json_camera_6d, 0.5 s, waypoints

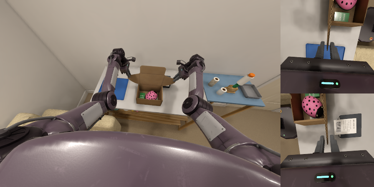R 286 -118 775, -38 45 81, 11 -85 52, 16. L -95 -157 798, 24 53 81, -12 85 -52, 15. Base. Camera 1605, 0 -52 -85
{"right": {"position": [0.286, -0.118, 0.775], "rotation": [-0.919, -0.289, -0.267, 0.115, -0.846, 0.521], "gripper": 0.016}, "left": {"position": [-0.095, -0.157, 0.798], "rotation": [0.962, -0.030, -0.270, -0.119, 0.847, -0.518], "gripper": 0.015}, "base": [0.000, 0.000, 0.000]}

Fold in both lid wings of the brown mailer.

{"right": {"position": [0.280, -0.112, 0.785], "rotation": [-0.921, -0.286, -0.264, 0.114, -0.847, 0.519], "gripper": 0.010}, "left": {"position": [-0.091, -0.150, 0.809], "rotation": [0.962, -0.031, -0.270, -0.118, 0.847, -0.519], "gripper": 0.009}, "base": [0.000, 0.000, 0.000]}
